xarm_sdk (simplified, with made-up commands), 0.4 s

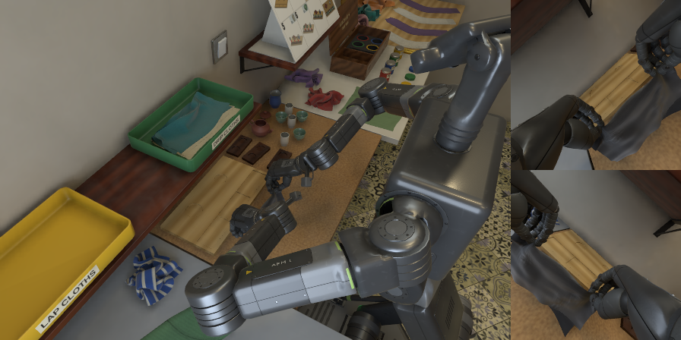R 393 -93 116, 11 5 -99, 98 18 11, 0, tips 17 49 120, 25 59 125, 4 55 123, -12 53 122, -27 55 110. L 397 86 116, 11 -5 -99, -98 19 -11, 0, tips 15 -46 122, 24 -54 126, 3 -52 124, -13 -48 121, -28 -50 109. Base. Camera 49 643 1047, 35 -60 -72, -87 -50 0
right.set_servo_cartesian([392.6, -93.0, 116.0, 173.4, -1.5, 100.6])
right.set_gripper_position(0)
right.move_thumb(17.4, 49.2, 120.5)
right.move_index(25.1, 58.7, 125.0)
right.move_middle(3.8, 55.1, 123.4)
right.move_ring(-12.4, 53.0, 121.8)
right.move_little(-27.1, 55.1, 109.6)
left.set_servo_cartesian([396.7, 86.1, 115.5, -173.5, -1.6, -101.2])
left.set_gripper_position(0)
left.move_thumb(15.2, -46.4, 121.8)
left.move_index(24.4, -54.1, 125.5)
left.move_middle(3.1, -52.2, 124.4)
left.move_ring(-12.6, -48.2, 121.5)
left.move_little(-28.0, -50.2, 109.4)
base.move(0.0, 0.0, 0.0)

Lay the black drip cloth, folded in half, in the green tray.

right.set_servo_cartesian([390.7, -92.8, 141.3, 172.2, -1.1, 100.6])
right.move_thumb(19.5, 71.5, 107.3)
right.move_index(20.4, 40.0, 116.9)
right.move_middle(4.4, 49.2, 120.5)
right.move_ring(-12.4, 52.9, 121.8)
right.move_little(-27.0, 55.1, 109.6)
left.set_servo_cartesian([393.0, 85.9, 142.2, -172.4, -1.7, -101.3])
left.move_thumb(19.3, -73.3, 106.5)
left.move_index(19.3, -35.6, 117.0)
left.move_middle(4.3, -44.6, 120.9)
left.move_ring(-12.6, -48.1, 121.5)
